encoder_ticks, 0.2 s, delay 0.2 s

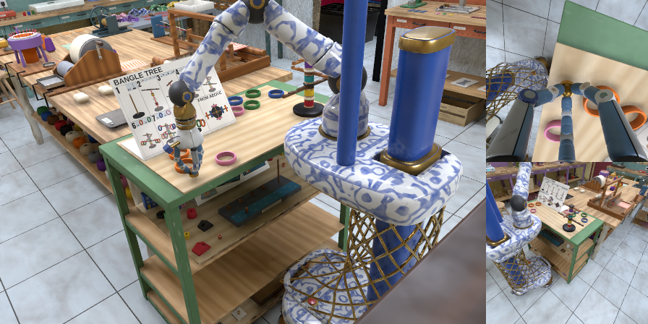R joints -30 47 37 99 -36 47 98, 329 409 899, 0 1 -100, 97 -25 -1, 14, tips 0 -13 146, 13 8 148, -14 8 148. Torso joints 578. Base. Camera -629 960 1560, 67 -53 -51, -65 -76 -7
1710,2580,2470,3169,1634,2578,3163,14,0,-13,146,13,8,148,-14,8,148,578,0,0,2048

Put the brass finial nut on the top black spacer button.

1893,2456,2590,3293,1662,2608,2935,0,0,-2,141,-2,-1,139,2,-1,138,578,0,0,2048
